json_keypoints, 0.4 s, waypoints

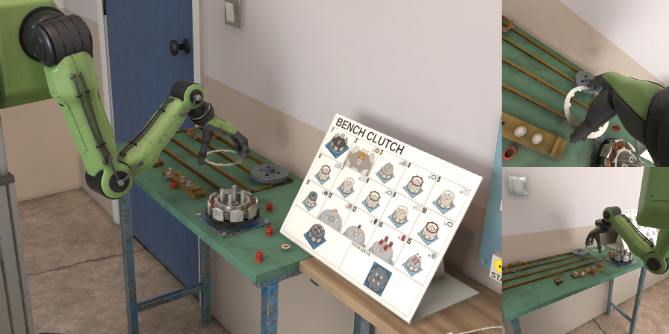R 483 -185 101, -2 3 -100, 99 -16 -3, 96, tips 15 -6 125, 23 114 119, 4 116 120, -15 112 117. Base. Camera -623 -1597 844, 60 70 -40, 76 -65 1
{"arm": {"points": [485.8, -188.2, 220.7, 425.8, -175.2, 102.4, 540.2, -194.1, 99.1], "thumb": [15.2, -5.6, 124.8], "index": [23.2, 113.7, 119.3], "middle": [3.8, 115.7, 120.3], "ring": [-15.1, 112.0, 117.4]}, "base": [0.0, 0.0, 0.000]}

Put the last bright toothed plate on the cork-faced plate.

{"arm": {"points": [485.4, -188.7, 221.4, 428.4, -176.1, 102.9, 536.9, -194.5, 100.0], "thumb": [14.9, -0.6, 125.9], "index": [22.7, 112.7, 120.1], "middle": [4.0, 113.9, 120.8], "ring": [-14.5, 110.7, 117.9]}, "base": [0.0, 0.0, -0.214]}
